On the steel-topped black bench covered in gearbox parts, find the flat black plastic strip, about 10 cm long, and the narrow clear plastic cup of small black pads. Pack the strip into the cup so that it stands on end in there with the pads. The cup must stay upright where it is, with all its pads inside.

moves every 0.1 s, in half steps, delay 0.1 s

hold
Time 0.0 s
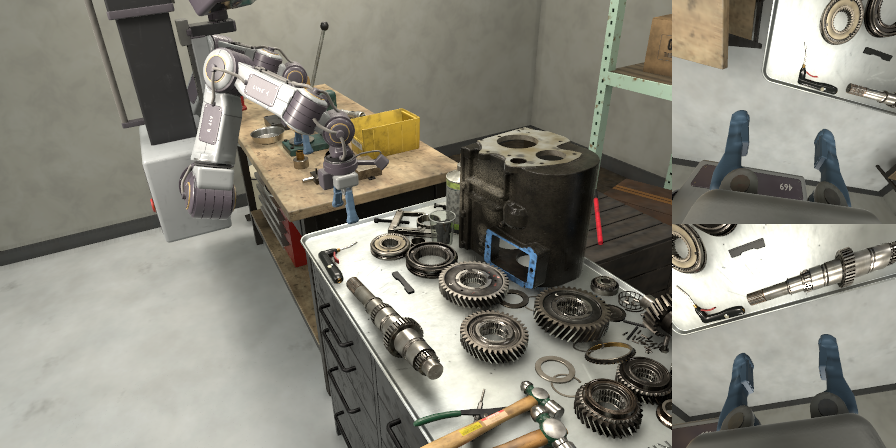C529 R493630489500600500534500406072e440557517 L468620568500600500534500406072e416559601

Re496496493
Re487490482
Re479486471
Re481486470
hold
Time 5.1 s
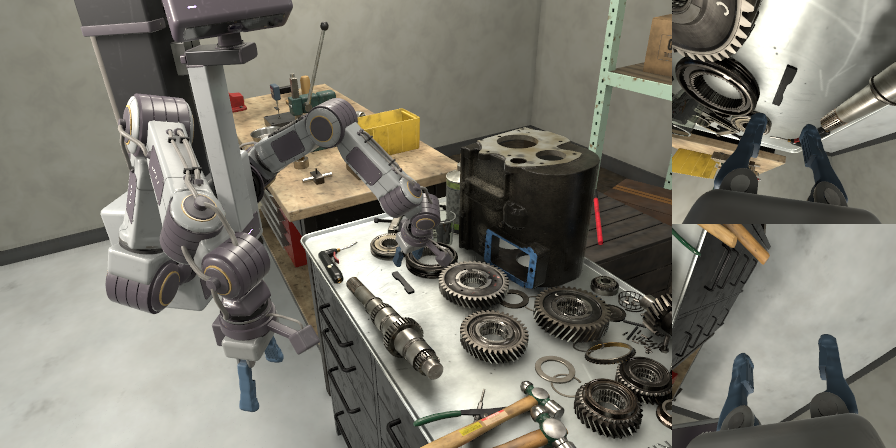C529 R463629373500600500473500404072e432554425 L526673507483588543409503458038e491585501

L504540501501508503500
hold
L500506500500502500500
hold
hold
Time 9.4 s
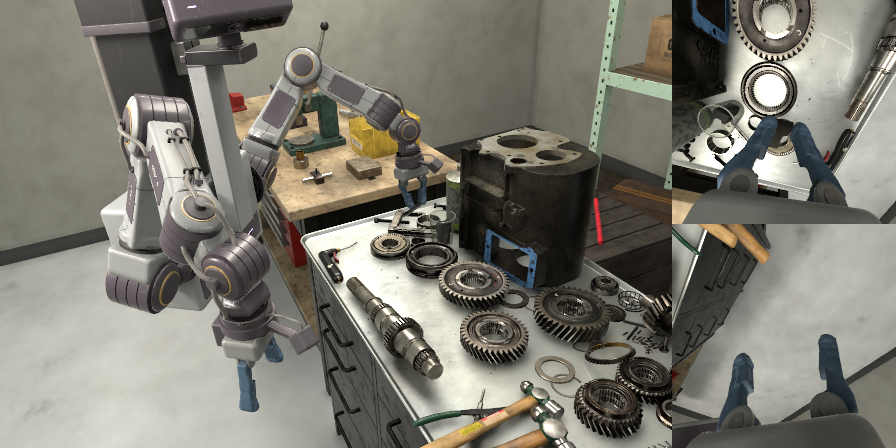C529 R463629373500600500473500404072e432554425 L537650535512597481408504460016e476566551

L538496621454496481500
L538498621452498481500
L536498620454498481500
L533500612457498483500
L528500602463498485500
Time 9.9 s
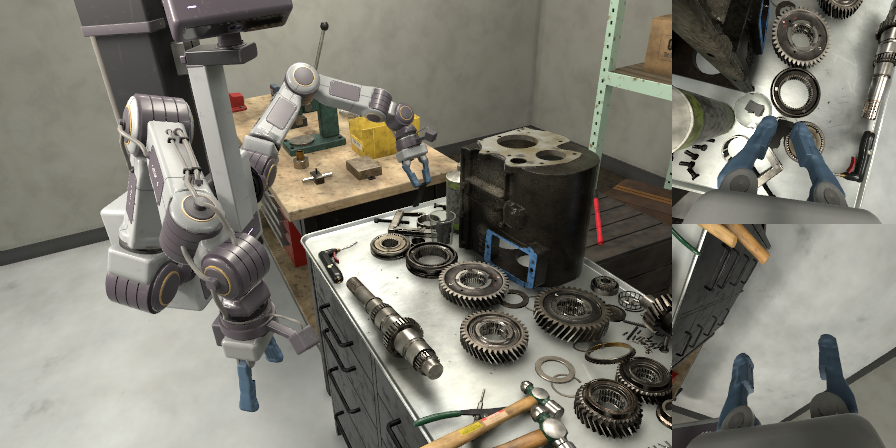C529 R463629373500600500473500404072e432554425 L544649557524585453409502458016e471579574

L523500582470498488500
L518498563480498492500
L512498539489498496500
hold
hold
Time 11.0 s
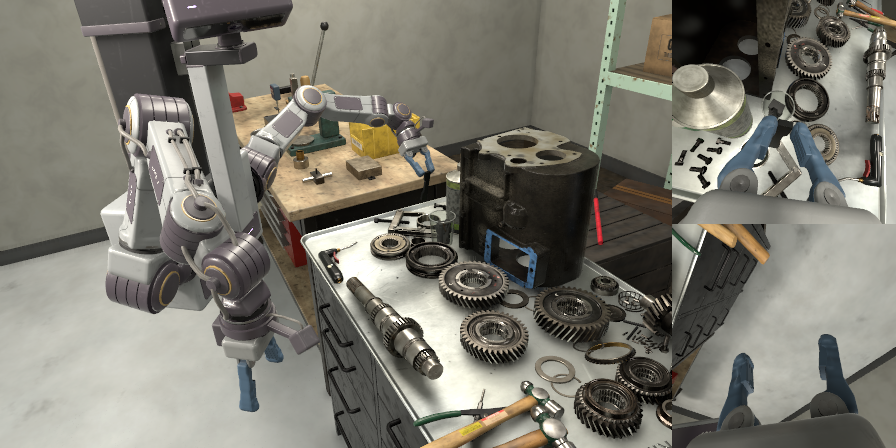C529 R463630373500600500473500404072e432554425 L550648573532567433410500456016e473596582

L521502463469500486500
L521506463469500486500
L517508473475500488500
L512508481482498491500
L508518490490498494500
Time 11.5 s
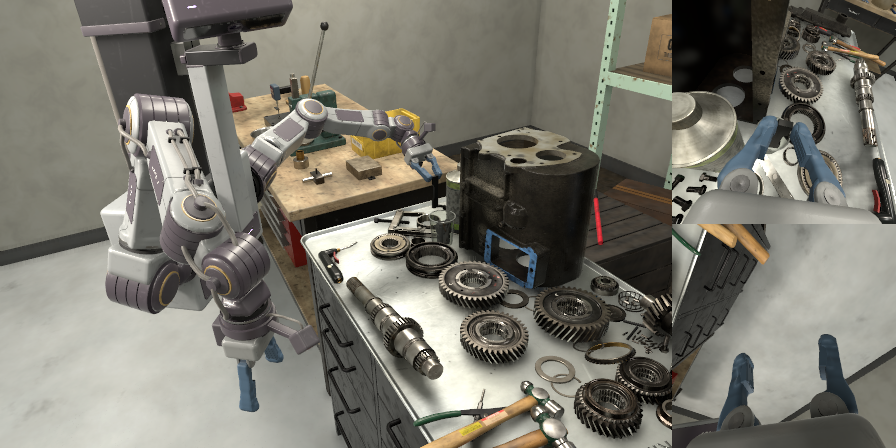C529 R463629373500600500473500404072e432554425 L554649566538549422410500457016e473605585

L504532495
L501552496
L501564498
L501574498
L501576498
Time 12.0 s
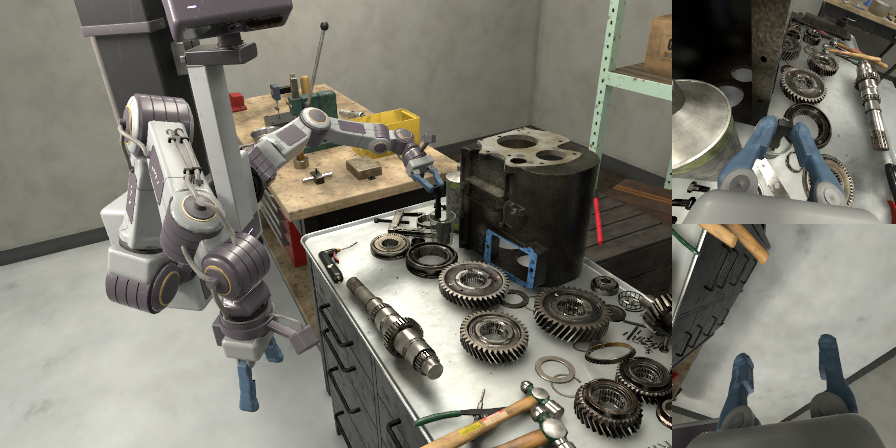C529 R463630373500600500473500404072e432554425 L554658565539546420410500456016e474611585

L501572498
L501560498
L501544498
L500530500
hold
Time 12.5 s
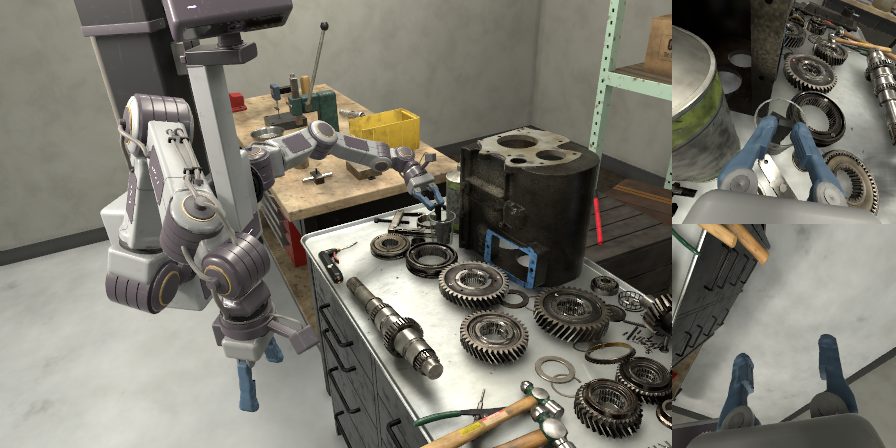C529 R463629373500600500473500404072e432554425 L555670564539546420410501456016e477620583

hold
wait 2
L500500500500500500510
L500500500500500500508
hold
hold
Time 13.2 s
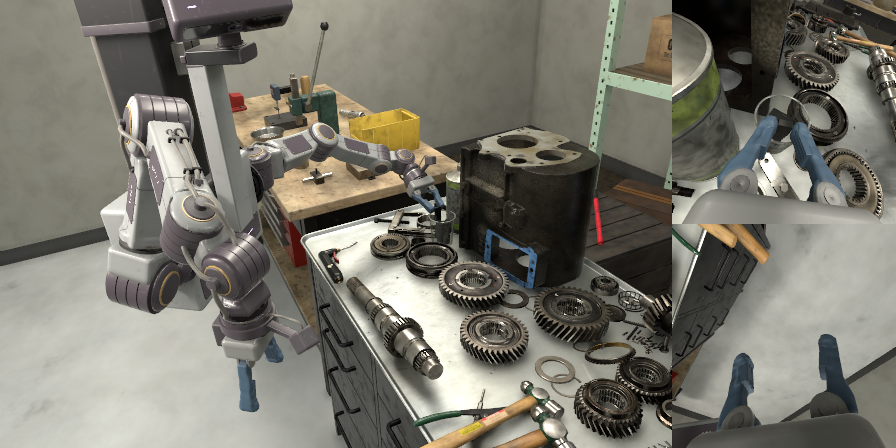C529 R463630373500600500473500404072e432554425 L555672564539546420410501456016e478622582

hold
hold
L500498500500500500508
L499482502
L496464505500500500516
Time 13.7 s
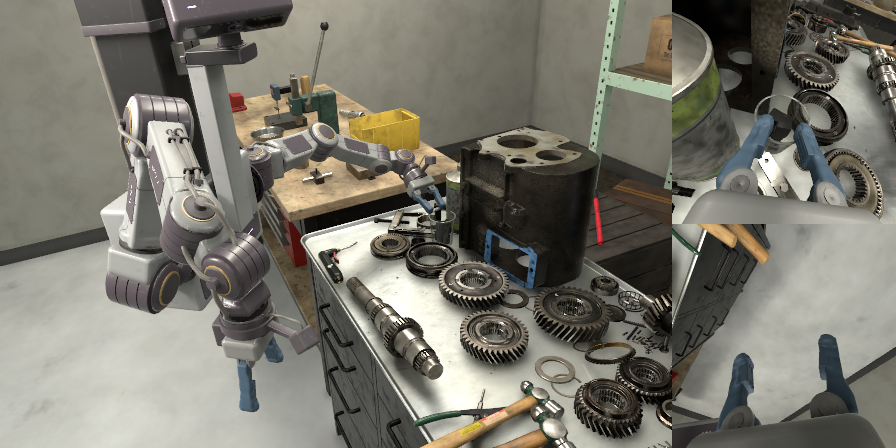C529 R463630373500600500473500404072e432554425 L555672564539546420410501456024e478622582

L487442516
L475430529500502500515
L462426547
L450430560e464468520
L447444563e467482517
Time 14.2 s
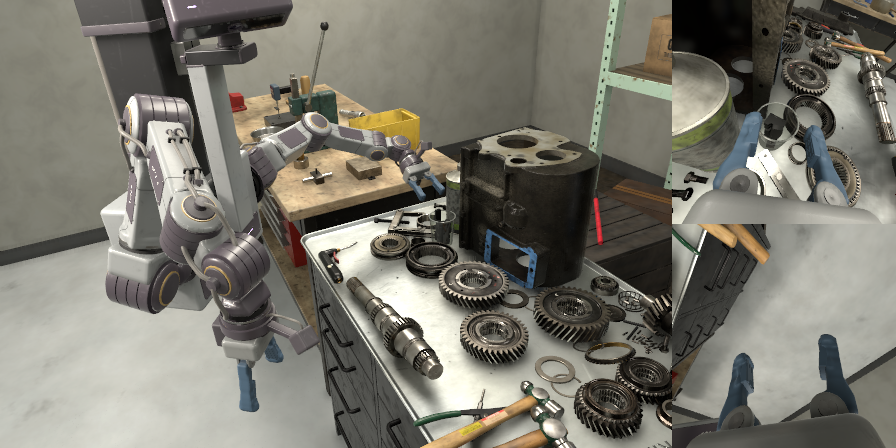C529 R463630373500600500473500404072e432554425 L552661569539546420410501456048e473614585

L450460555499500502500
L465478538
L482490519
hold
hold
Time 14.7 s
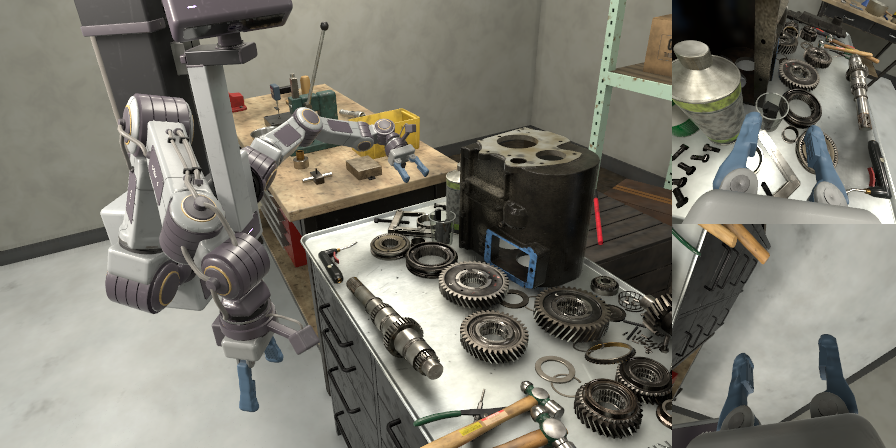C529 R463630373500600500473500404072e432554425 L543652579539546420410500456048e468612588

hold
hold
hold
hold
hold
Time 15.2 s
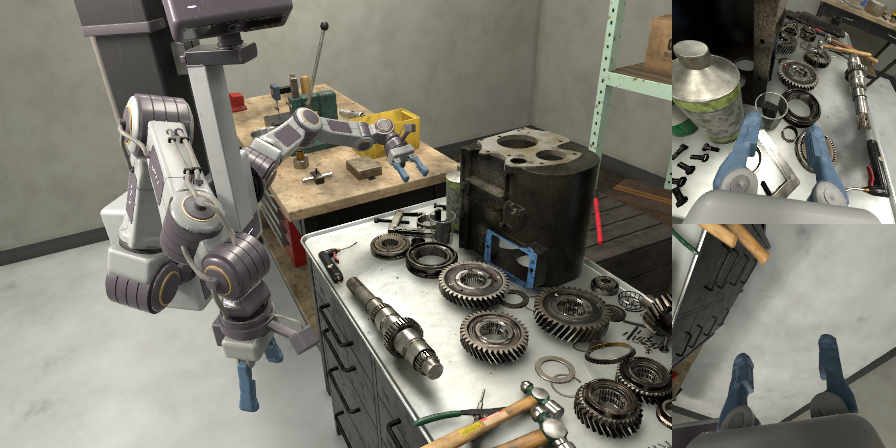C529 R463630373500600500473500404072e432554425 L543652579539546420410500456048e468612588

hold
hold
hold
hold
hold
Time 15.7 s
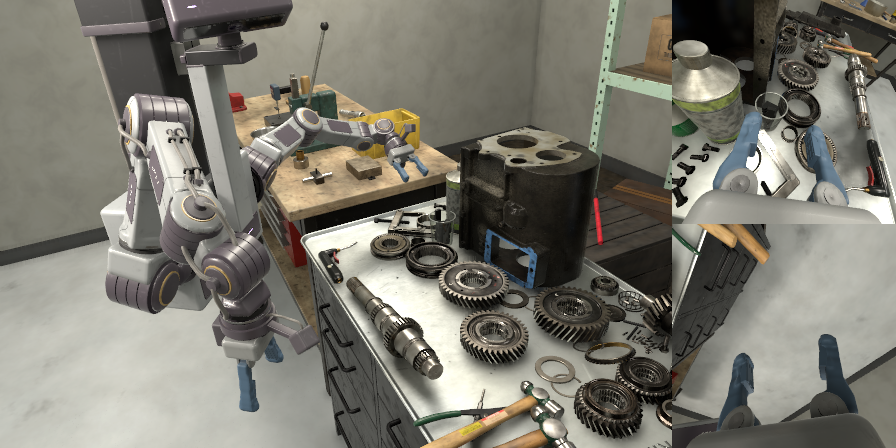C529 R463630373500600500473500404072e432554425 L543652579539546420410500456048e468612588

done
